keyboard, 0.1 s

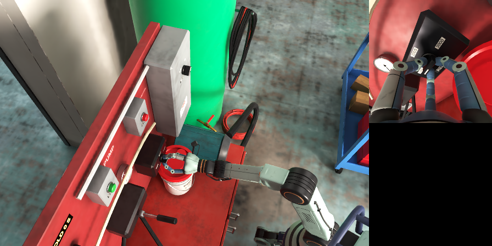R -115 1242 599, -97 6 24, 6 100 -1, 18, tips 0 -16 147, 14 9 147, -15 9 147. Camera 1604, -2 84 54, 100 3 0

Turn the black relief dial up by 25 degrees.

> x18 thumb 0 5 -2 index -6 -4 -4 middle 7 -4 -4
